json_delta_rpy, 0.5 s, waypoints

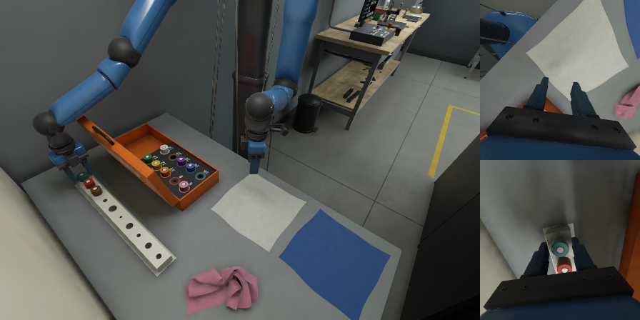R 616 -373 56, 0 0 -100, -96 29 0, 45. L 396 210 152, 0 0 -100, 90 43 0, 45. Base. Camera 937 364 701, -68 -25 -69, -38 92 4

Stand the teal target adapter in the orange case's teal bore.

{"right": {"position": {"x": -0.8, "y": 0.2, "z": -0.3}, "grip": 0.00}, "left": {"position": {"x": -0.1, "y": 0.0, "z": 0.0}}, "base": {"forward": 0.0, "left": 0.1, "turn_left": 0.0}}
